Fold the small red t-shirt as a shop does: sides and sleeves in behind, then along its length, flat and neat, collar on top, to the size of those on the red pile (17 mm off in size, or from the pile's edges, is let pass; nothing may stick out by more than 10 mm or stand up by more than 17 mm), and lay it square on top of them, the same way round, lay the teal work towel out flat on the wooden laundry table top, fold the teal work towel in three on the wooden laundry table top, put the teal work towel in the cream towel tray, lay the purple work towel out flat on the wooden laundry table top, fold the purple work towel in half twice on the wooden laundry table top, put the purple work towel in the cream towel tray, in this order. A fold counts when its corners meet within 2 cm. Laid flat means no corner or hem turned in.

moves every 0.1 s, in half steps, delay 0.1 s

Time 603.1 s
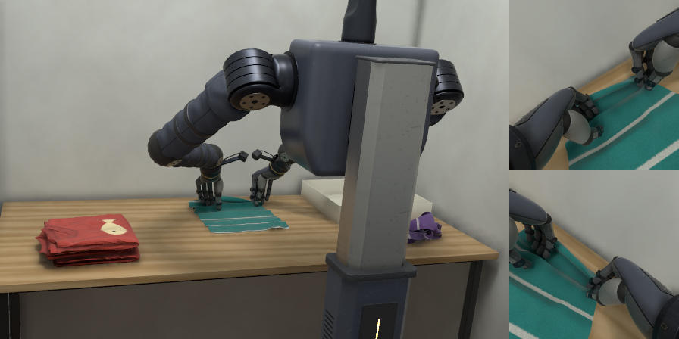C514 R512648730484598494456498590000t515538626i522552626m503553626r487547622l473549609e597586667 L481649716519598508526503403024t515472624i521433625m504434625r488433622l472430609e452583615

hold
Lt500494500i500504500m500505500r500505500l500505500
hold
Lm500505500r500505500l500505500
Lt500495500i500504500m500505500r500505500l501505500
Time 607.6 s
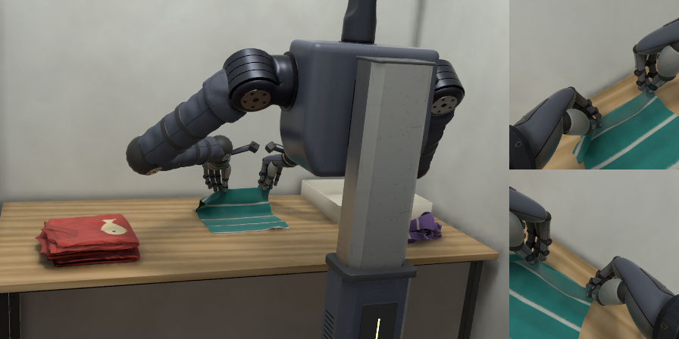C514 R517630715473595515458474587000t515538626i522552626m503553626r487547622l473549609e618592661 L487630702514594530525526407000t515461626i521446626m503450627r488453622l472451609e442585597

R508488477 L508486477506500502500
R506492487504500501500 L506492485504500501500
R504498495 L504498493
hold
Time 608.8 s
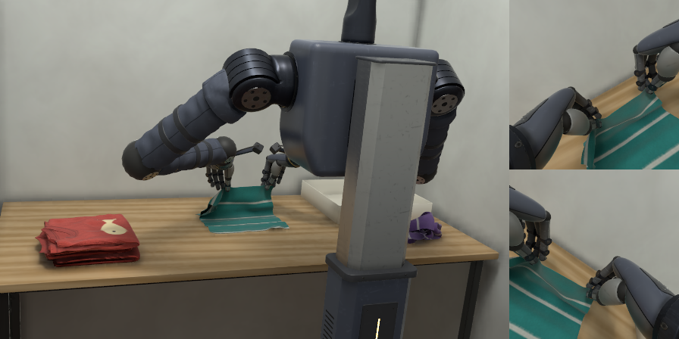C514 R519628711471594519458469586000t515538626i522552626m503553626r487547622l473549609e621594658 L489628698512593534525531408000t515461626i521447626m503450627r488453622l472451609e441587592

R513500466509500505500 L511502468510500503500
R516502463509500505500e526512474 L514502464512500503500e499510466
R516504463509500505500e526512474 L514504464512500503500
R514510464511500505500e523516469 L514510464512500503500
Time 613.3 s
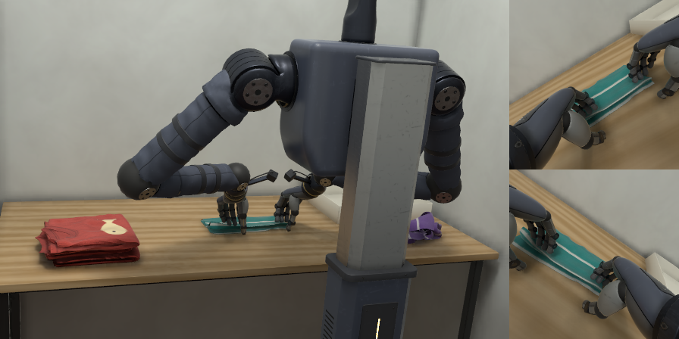C514 R533647677481598499457493590044t515517625i521576625m504577625r487577622l472579609e633601643 L501647664519598512526507404044t515483625i521424625m504424625r487423622l472421609e442592576

R502504494491498495500 L502504494488500497500
R502504494 L502504494
R503504497498500499500 L501504496
R503502497 L501502496
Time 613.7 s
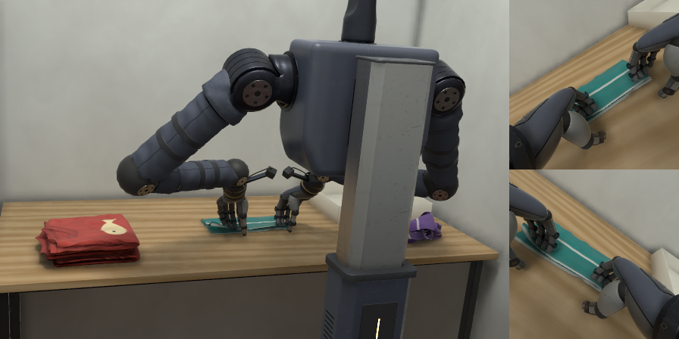C514 R533648675485598491456501590045t515517625i521576625m504577625r487577622l472579609e632601644 L501648662521598504526498403044t515483625i521424625m504424625r487423622l472421609e442591578

hold
R500496500 L500496500
R500490500 L500490500
R502480501 L500480500
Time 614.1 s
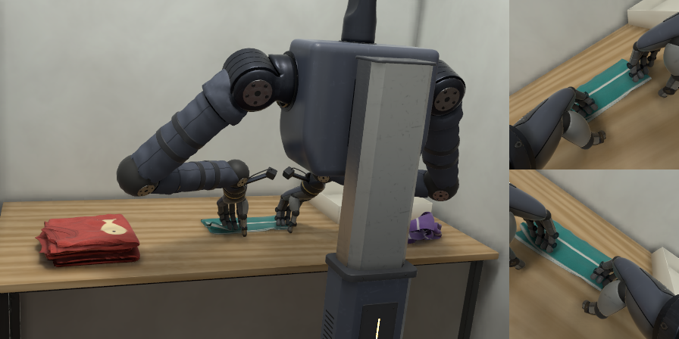C514 R533648675485598491456502590045t515517625i521576625m504577625r487577622l472579609e632601644 L501648662521598504526499403044t515483625i521424625m504424625r487423622l472421609e441591578

R502474501 L498474499
R506468502 L495468496
R510464501 L491466494
R519466499 L484466489
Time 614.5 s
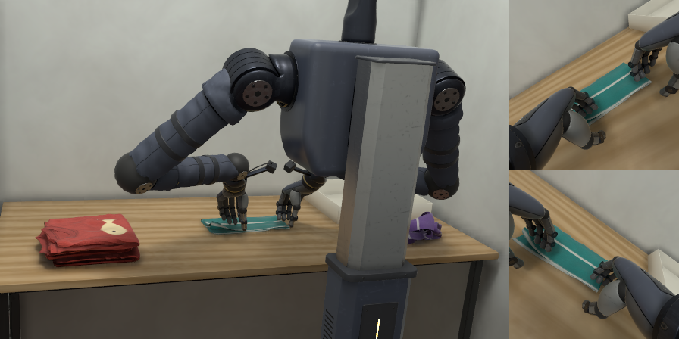C514 R534642675485598491456502590045t515517625i521576625m504577625r487577622l472579609e633599646 L500642661520598504526499403044t515483625i521424625m504424625r487423622l472421609e439589578

R525468499 L479468484
R530476498 L480474482
R526484497 L484484481
R515492498 L489492489
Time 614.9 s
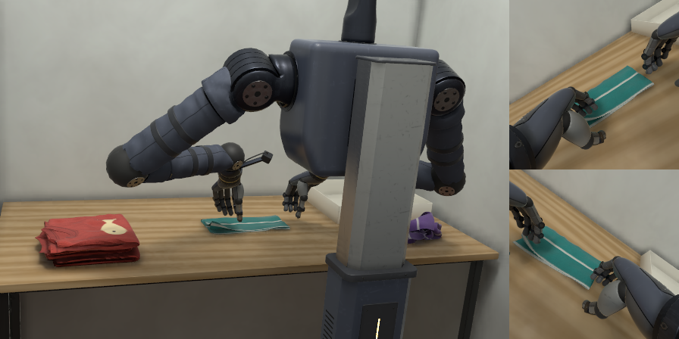C514 R539636675485598491456502590045t515517625i521576625m504577625r487577622l472579609e637597646 L497636658520598504526499403044t515483625i521424625m504424625r487423622l472421609e436585575

hold
hold
hold
L495500503499498502500
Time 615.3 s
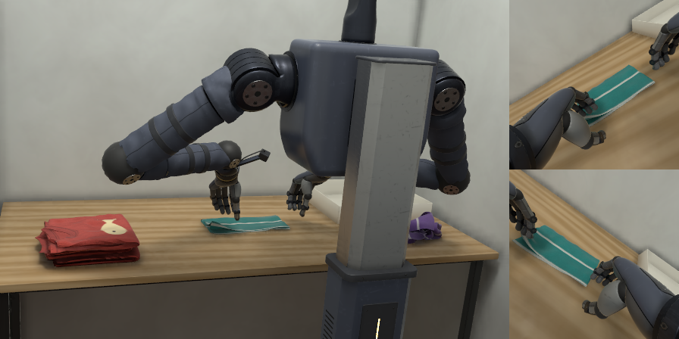C514 R541635675485598491456502590045t515517625i521576625m504577625r487577622l472579609e639596646 L495635657521598504526499403044t515483625i521424625m504424625r487423622l472421609e434584573

L488500507499496504500
L480502513499494504500
L474504518498492506500e498496514
L474506520498490508500
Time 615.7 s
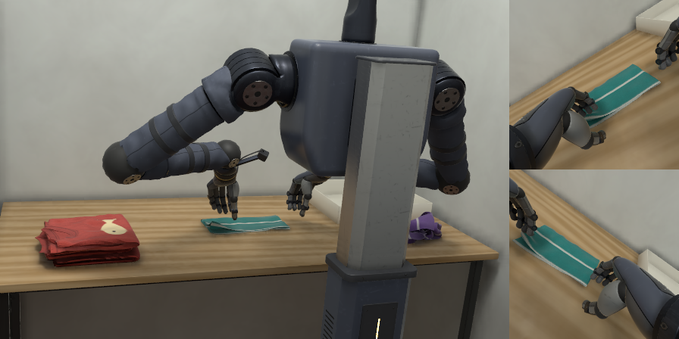C514 R541635675485598491456502590045t515517625i521576625m504577625r487577622l472579609e639596646 L493635659518598504529499404044t515483625i521424625m504424625r487423622l472421609e435584574

L474508518498490508500
L477514517
L479520517
L484526512
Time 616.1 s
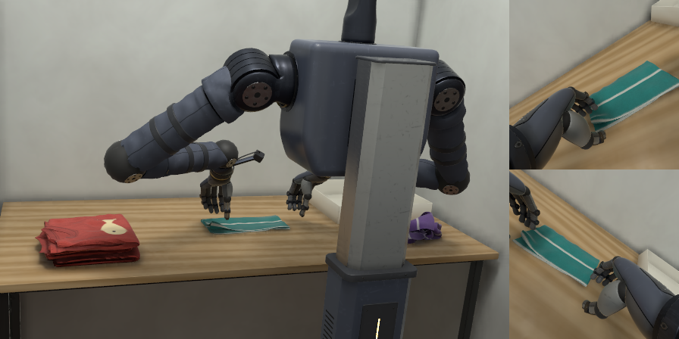C514 R541635675485598491456502590045t515517625i521576625m504577625r487577622l472579609e639597646 L487638663514599504534499406044t515483625i521424625m504424625r487423622l472421609e435584577

L492528506
L499524498
L502516494
L503510490
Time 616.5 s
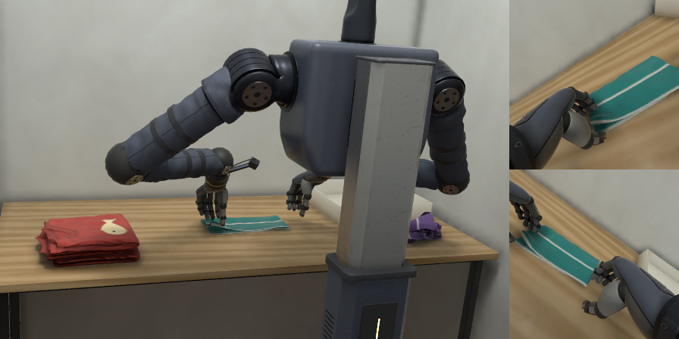C514 R541635675485598491456502590045t515517625i521576625m504577625r487577622l472579609e639597646 L485643664514599504534499406044t515483625i521424625m504424625r487423622l472421609e436585576

L504508486
L504508486
L506508487
L506508487
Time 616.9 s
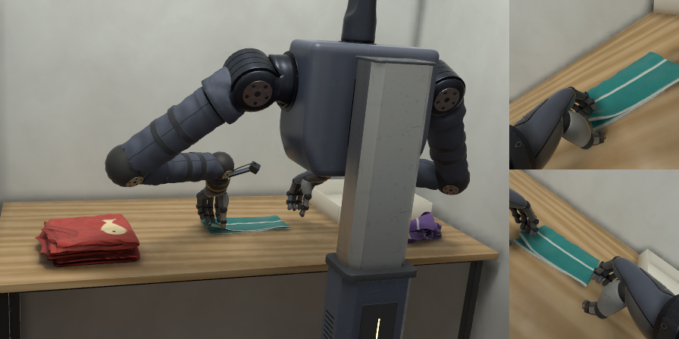C514 R541635675485598491456502590045t515517625i521576625m504577625r487577622l472579609e639597646 L486645661514599504534499406044t515483625i521424625m504424625r487423622l472421609e436586574

L503510488
L503512490
L503512490
L502508492
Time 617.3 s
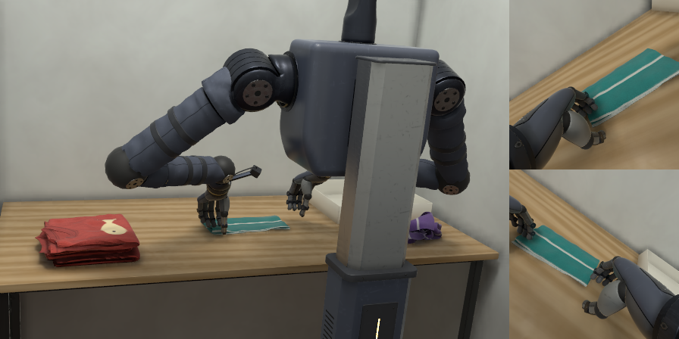C514 R541635675485598491456502590045t515517625i521576625m504577625r487577622l472579609e639597646 L487648659514599504534499406044t515483625i521424625m504423625r487423622l472421609e436587572

L501504496
L501502498
L502502499
hold
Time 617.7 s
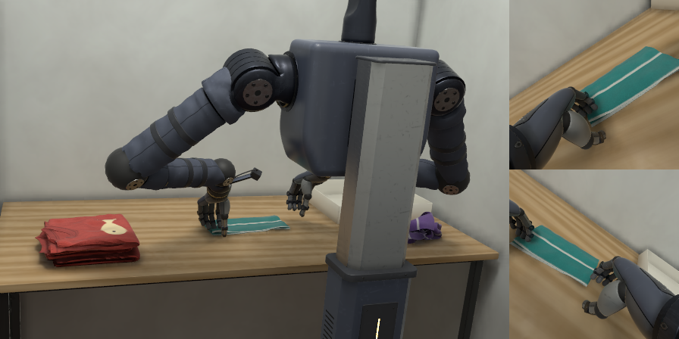C514 R541635675485598491456502590045t515517625i521576625m504577625r487577622l472579609e639597646 L487648658514599504534499406044t515483625i521424625m504423625r487423622l472421609e437587572

Lm501501500
hold
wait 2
L500496500m499500500
L500490500
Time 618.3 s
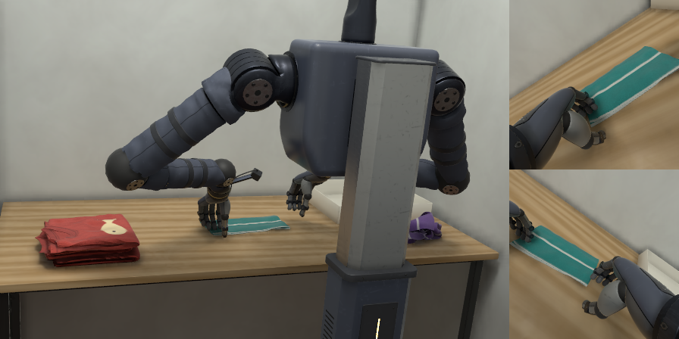C514 R541635675485598491456502590045t515517625i521576625m504577625r487577622l472579609e639597646 L487648658514599504534499406044t515483625i521424625m504424625r487423622l472421609e437587572

L501484498
L501480496
L502476494
L503474488e489486501
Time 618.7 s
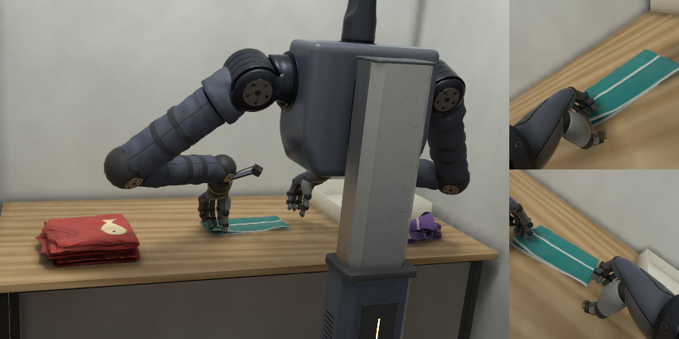C514 R541635675485598491456502590045t515517625i521576625m504577625r487577622l472579609e639597646 L487644657514599504534499406044t515483625i521424625m504424625r487423622l472421609e436586572

L505474481
L509476475
L510482472
L510488472
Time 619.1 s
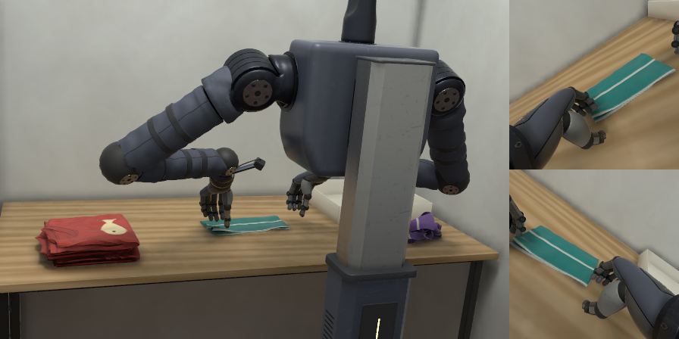C514 R541635675485598491456502590045t515517625i521576625m504577625r487577622l472579609e639597646 L489640653514599504534499406044t515483625i521424625m504424625r487423622l472421609e434583571

L506494477
L504496485
L502498492
hold
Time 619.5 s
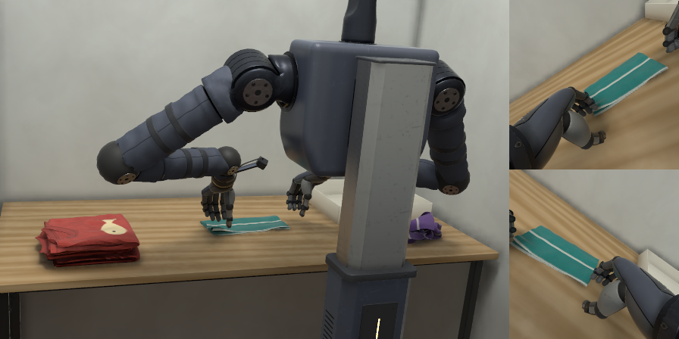C514 R541635675485598491456502590045t515517625i521576625m504577625r487577622l472579609e639597646 L490638649514599504534499406044t515483625i521424625m504424625r487423622l472421609e433582568

hold
L500500508
L499502518501500498500
L499502527501500496500
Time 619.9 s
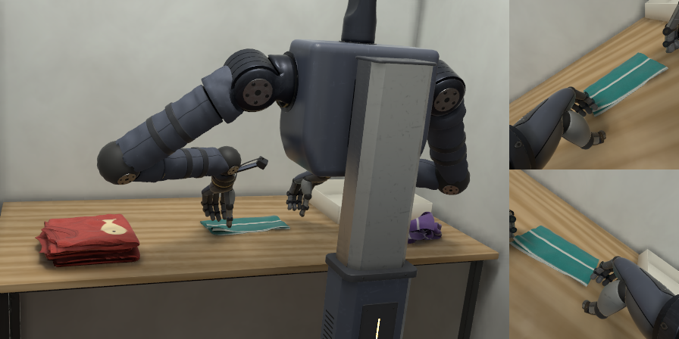C514 R541635675485598491456502590045t515517625i521576625m504577625r487577622l472579609e639597646 L490638650514599504534499406044t515483625i521424625m504424625r487423622l472421609e433583568

L498504529501500496500
L498508524
L499512520501500498500
L500514515
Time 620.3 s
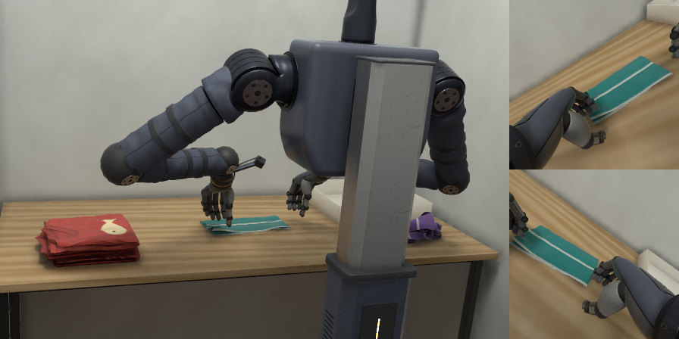C514 R541635675485598491456502590045t515517625i521576625m504577625r487577622l472579609e639597646 L490640656516599504534498406044t515483625i521424625m504424625r487423622l472421609e435584572

L502518509
L504518501
L502516494
L503516490
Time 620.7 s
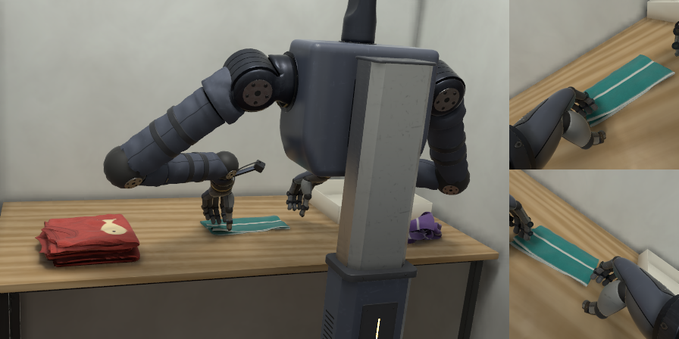C514 R541635675485598491456502590045t515517625i521576625m504577625r487577622l472579609e639597646 L490643657517599504534498406044t515483625i521424625m504424625r487423622l472421609e436586572

L503516490
L502514492
L502512492
L504510493
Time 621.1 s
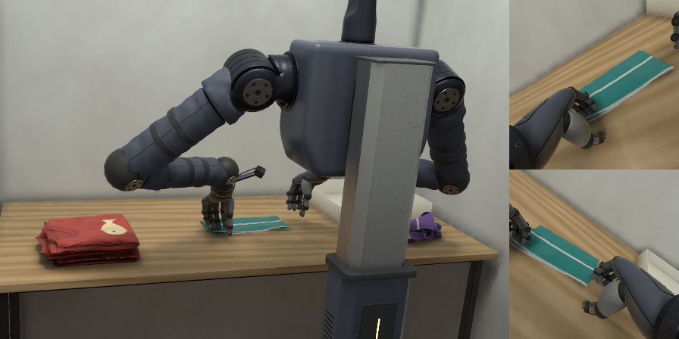C514 R541635675485598491456502590045t515517625i521576625m504577625r487577622l472579609e639597646 L490647655517599504534498406044t515483625i521424625m504424625r487423622l472421609e437587570

L504510495
L501508496
L501506496
L501504498
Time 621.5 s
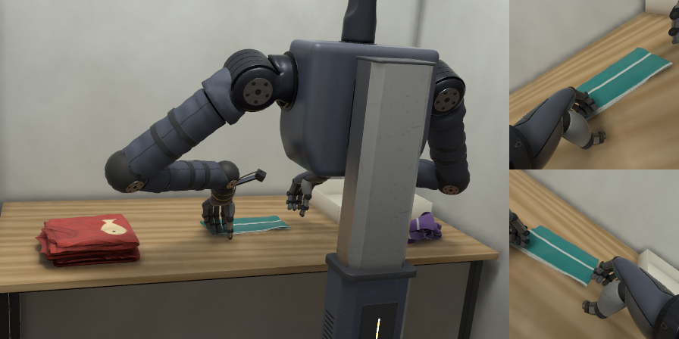C514 R541635675485598491456502590045t515517625i521576625m504577625r487577622l472579609e639597646 L491649654517599504534499406044t515483625i521424625m504424625r487423622l472421609e437587569

hold
hold
Lm501499500
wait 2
L500496500
L500492500
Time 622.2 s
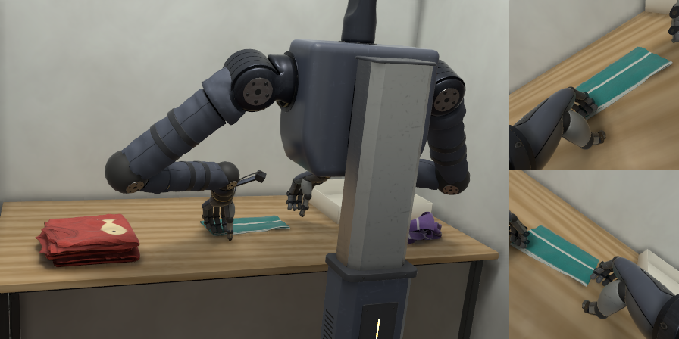C514 R541635675485598491456502590045t515517625i521576625m504577625r487577622l472579609e639597646 L491649654517599504534498406044t515483625i521424625m504423625r487423622l472421609e437587569

L500486500
L501480498e491488504
L502474492
L503470488
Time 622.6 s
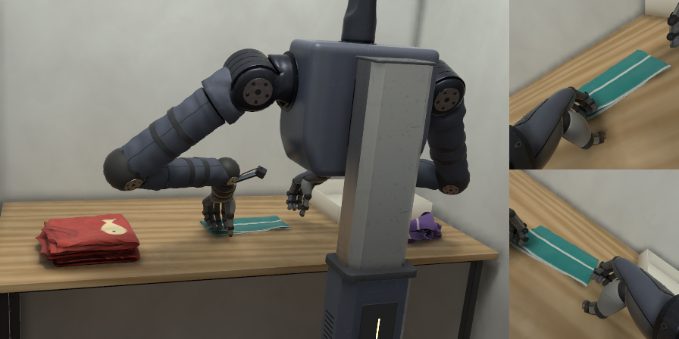C514 R541635675485598491456502590045t515517625i521576625m504577625r487577622l472579609e639597646 L491645654516599505534499406044t515483625i521424625m505423625r487423622l472421609e436586570

L505470481
L509472475
L509480474
L509486475
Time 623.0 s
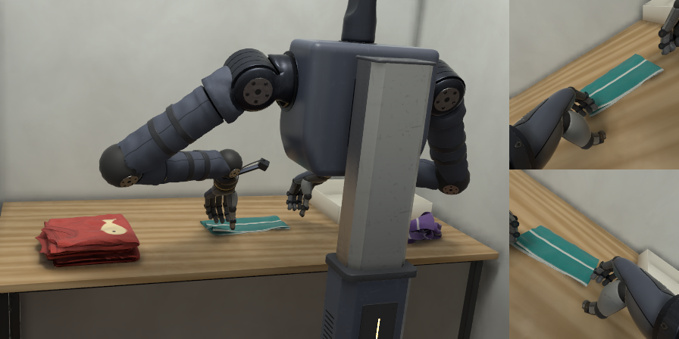C514 R541635675485598491456502590045t515517625i521576625m504577625r487577622l472579609e639596646 L493639648517599505534499406044t515483625i521424625m505423625r487423622l472421609e434584567

L507492483
L503498490
L502500494
L501500498
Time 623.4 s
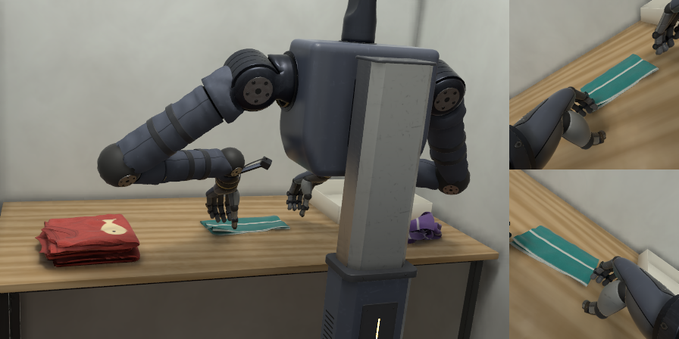C514 R541635675485598491456502590045t515517625i521576625m504577625r487577622l472579609e639596646 L493638646516599505534499406044t515483625i521424625m505423625r487423622l472421609e434583566

hold
hold
L499500502
R499500502 L499500504 B499500500
R498500506 L498500506 B497500500
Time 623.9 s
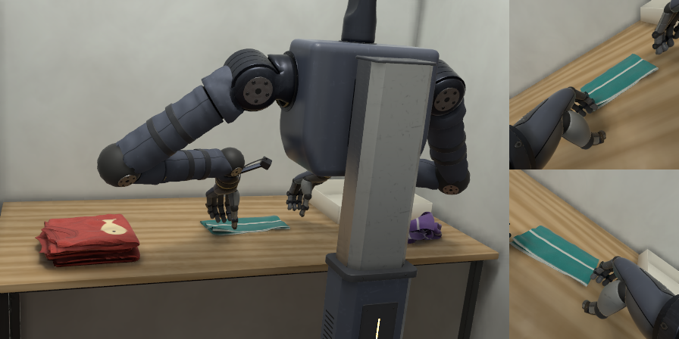C514 R541635675485598491456502590045t515517625i521576625m504577625r487577622l472579609e639596646 L493638646517599504534498406044t515483625i521424625m505423625r487423622l472421609e434583566

R498500508 L498500508 B496500500
R497498510e497494512 L497498510 B495500500
R494498513 L497498512 B493500500
R495500517 L496500515 B491500500
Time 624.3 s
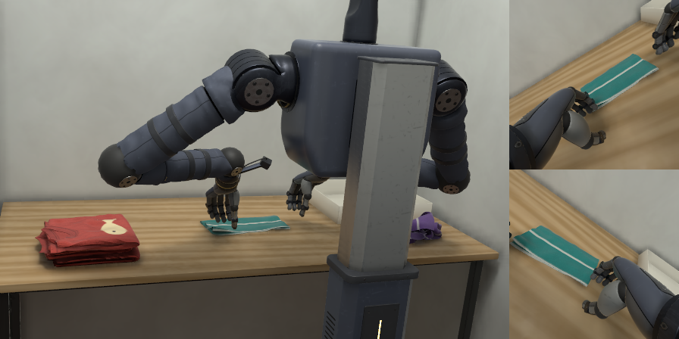C514 R541635675485598491456502590045t515517625i521576625m504577625r487577622l472579609e639596646 L493638646517599504534498406044t515483625i521424625m505423625r487423622l472421609e435584565

R493500517 L493500519 B490500500
R493500519 L492498521 B490500500
R494500523 L494498523 B489500500
R493500525 L491500525 B487500500
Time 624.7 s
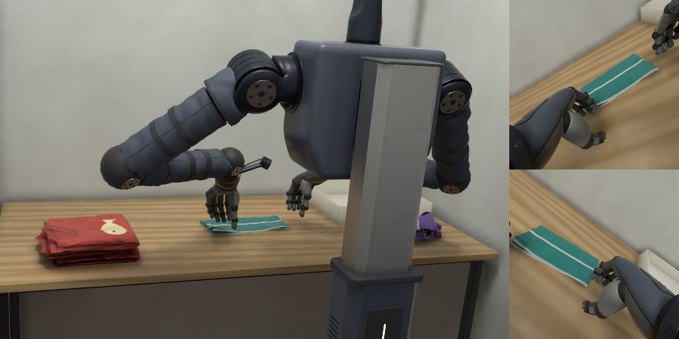C514 R541635675485598491456502590045t515517625i521576625m504577625r487577622l472579609e639595643 L493638646517599504534498406044t515483625i521424625m505423625r487423622l472421609e436584563

R491500526 L491500525 B486500500
R491498526 L491500525e499496518 B486500500
R490498528 L490500528 B485500500
R490500530 L489500532 B484500499
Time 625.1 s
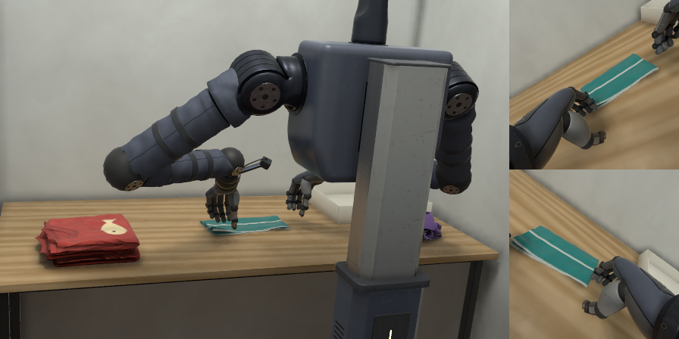C514 R541635675485598491456502590045t515517625i521576625m504577625r487577622l472579609e638595641 L493638646517599504534498406044t515483625i521424625m505423625r487423622l472421609e438584562

R490500530 L492500531 B484500499
R490498530 L490498530 B483500500
R490500530 L490498530 B483500500
R492498531 L490498530 B483500500
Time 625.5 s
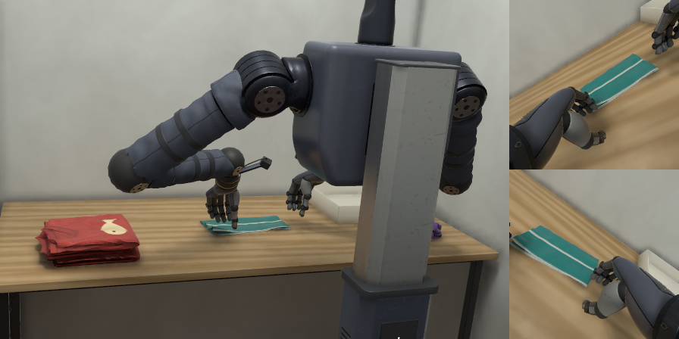C514 R541635675485598490456502590045t515517625i521576625m504577625r487577622l472579609e637594637 L493638646517599504534498406044t515483625i521424625m505423625r487423622l472421609e441584559

R489498532 L489500532 B483500500
R489500532 L489500532 B483500500
R489500532 L490500530 B484500500
R492500531 L490500530 B484500500
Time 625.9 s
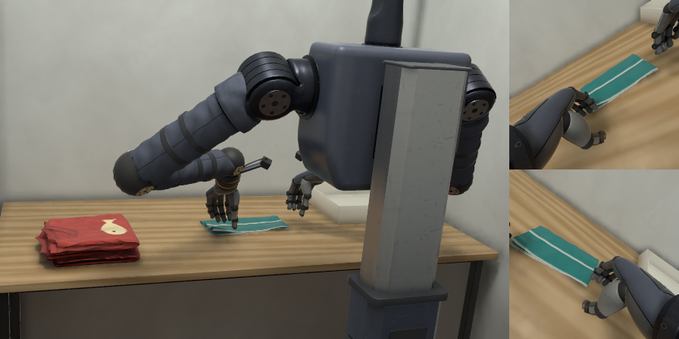C514 R541635675485598491456502590045t515517625i521576625m504577625r487577622l472579609e636593632 L494638646517599504534498406044t515483625i521424625m505423625r487423622l472421609e444585556

R490500528 L490500530 B484500500
R491500526 L492500529 B485500500
R491500526e488490515 L491498526 B486500500
R493500527 L491498525 B487500500
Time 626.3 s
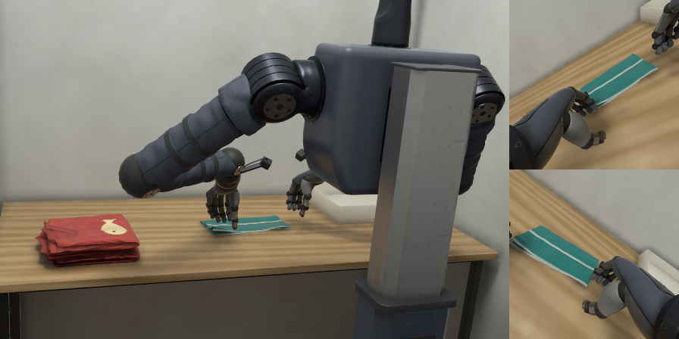C514 R541635675485598491456502590045t515517625i521576625m504577625r487577622l472579609e635592628 L494638646517599504534498406044t515483625i521424625m505423625r487423622l472421609e448585554

R494500523 L494500523 B488500500
R492498521 L492500521e500494516 B489500500
R493498519 L493500519 B490500500
R495500517 L493500517 B491500500
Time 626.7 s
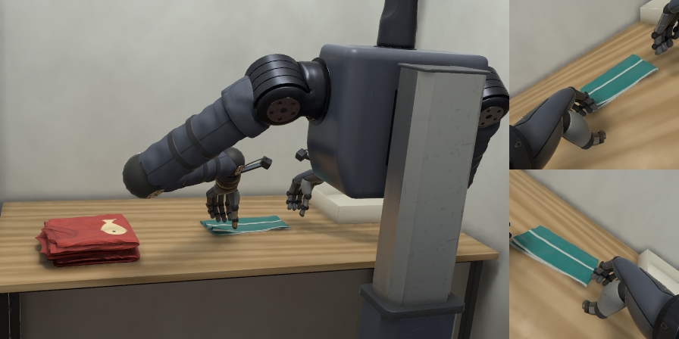C514 R541635675485598490456502590045t515517625i521576625m504577625r487577622l472579609e633590625 L493638646516599504534498406044t515483625i521424625m505423625r487423622l472421609e450584553

R496500515 L496500515 B492500500
R496500514 L497500512 B493500500
R495500509 L497500510 B495500500
R496500505 B497500500
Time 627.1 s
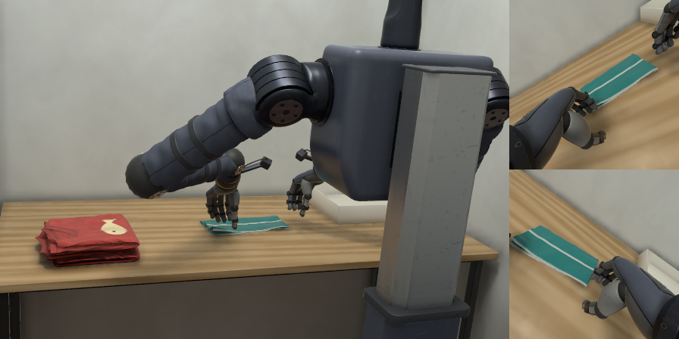C514 R541635675485598491456502590045t515517625i521576625m504577625r487577622l472579609e633590624 L494638646517599504534498406044t515483625i521424625m505423625r487423622l472421609e451584552

R499500504 L499500504 B498500500
hold
hold
R500500500 L500500500
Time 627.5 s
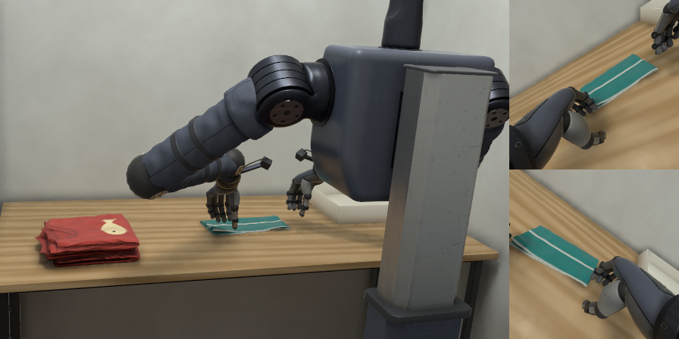C514 R541635675485598491456502590045t515517625i521576625m504577625r487577622l472579609e632589623 L494638646517599504534498406044t515483625i521424625m505423625r487423622l472421609e452584551

R496502499 L499500504
R492502500501502498500 L497500510
R485506500 L495500519499498502500
R482510499503504497500 L493502525499496504500
R479514501503504497500 L493506527499496504500
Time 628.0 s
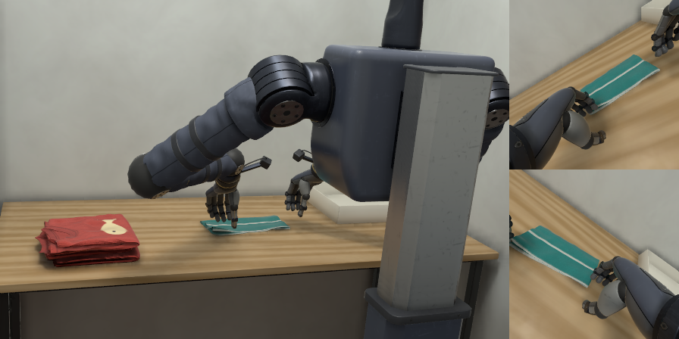C514 R539636675486599491457502590045t515517625i521576625m504577625r487577622l472579609e629590623 L493638649516599504535499406044t515483625i521424625m505423625r487423622l472421609e454585554

R479514501501504496500 L491506525499496504500
R479516501501504496500 L494506523499496504500
R483518502504504495500 L495510519499496504500
R485520502 L496514515499498504500
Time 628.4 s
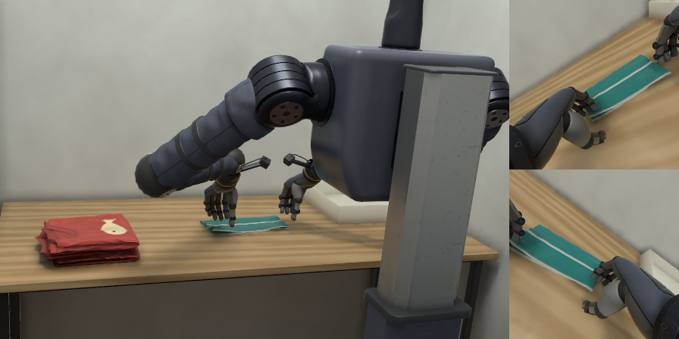C514 R534640675489599493460502592045t515517625i521576625m504577625r487577622l472579609e623591623 L491639654513599504538498408044t515483625i521424625m505423625r487423622l472421609e456585559

R487520503501502498500 L496516514499498504500
R489522503501500498500 L497522510
R491522504 L498528508499500502500
R496522501501500498500 L499528504
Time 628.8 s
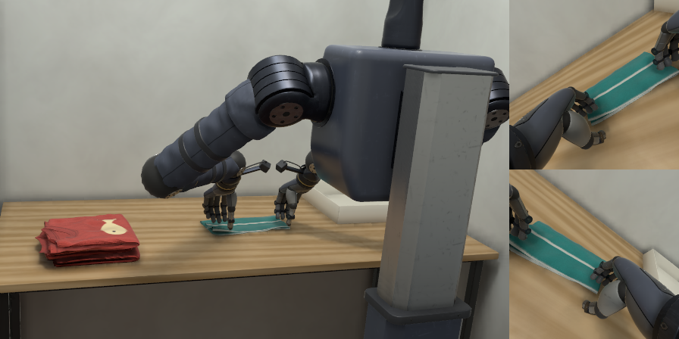C514 R532644676491599494461502592045t515517625i521576625m504577625r487577622l472579609e619592622 L490644657511599503539498408044t515483625i521424625m505423625r487423622l472421609e459587561

R500522500 L500524500
R500516500 L501518498
R501510498 L501510498
L500504500
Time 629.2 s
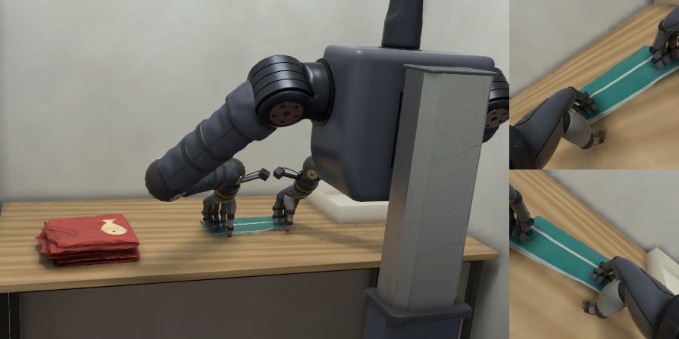C514 R531648676491599494461502592045t515517625i521576625m504577625r487577622l472579609e618592621 L490648657510599503539498408044t515483625i521424625m505423625r487423622l472421609e460588561

R500502500
hold
Lm499501500
hold
R501500496 L501500498
R502500494 L502500494
